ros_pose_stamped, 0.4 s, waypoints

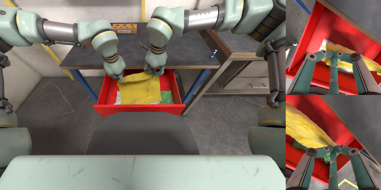R 500 -64 823, 22 0 -98, 26 -97 6, 3, tips 0 -10 145, 7 3 143, -9 5 144. L 480 116 802, 22 0 -97, 84 -50 19, 1, tips 0 8 144, 8 -6 144, -6 -1 142. Base. Head 0 55. Camera 106 -8 1185, 56 0 -83, 0 -100 -1
right_pose: {position: {x: 0.5004, y: -0.0640, z: 0.8234}, orientation: {x: 0.985, y: 0.131, z: 0.110, w: 0.014}}
right_gripper: {position: 0.0027}
right_thumb: {thumb_x: 0.0000, thumb_y: -0.0100, thumb_z: 0.1450}
right_index: {index_x: 0.0071, index_y: 0.0033, index_z: 0.1433}
right_middle: {middle_x: -0.0090, middle_y: 0.0050, middle_z: 0.1439}
left_pose: {position: {x: 0.4797, y: 0.1161, z: 0.8016}, orientation: {x: 0.862, y: 0.495, z: 0.097, w: 0.056}}
left_gripper: {position: 0.0005}
left_thumb: {thumb_x: 0.0000, thumb_y: 0.0083, thumb_z: 0.1437}
left_index: {index_x: 0.0081, index_y: -0.0063, index_z: 0.1436}
left_middle: {middle_x: -0.0061, middle_y: -0.0006, middle_z: 0.1421}
base: {forward: 0.0000, left: 0.0000, turn_left: 0.000}
head: {pan: -0.002, tilt: 0.961}

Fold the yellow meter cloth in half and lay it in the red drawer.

right_pose: {position: {x: 0.5271, y: -0.0623, z: 0.7955}, orientation: {x: 0.969, y: 0.129, z: 0.208, w: 0.027}}
right_gripper: {position: 0.0000}
right_thumb: {thumb_x: 0.0000, thumb_y: -0.0002, thumb_z: 0.1398}
right_index: {index_x: -0.0025, index_y: -0.0016, index_z: 0.1378}
right_middle: {middle_x: 0.0019, middle_y: -0.0008, middle_z: 0.1373}
left_pose: {position: {x: 0.5029, y: 0.1193, z: 0.7743}, orientation: {x: 0.847, y: 0.487, z: 0.181, w: 0.108}}
left_gripper: {position: 0.0000}
left_thumb: {thumb_x: 0.0000, thumb_y: 0.0010, thumb_z: 0.1397}
left_index: {index_x: -0.0020, index_y: 0.0007, index_z: 0.1372}
left_middle: {middle_x: 0.0018, middle_y: 0.0010, middle_z: 0.1374}
base: {forward: 0.0001, left: -0.0005, turn_left: 0.000}
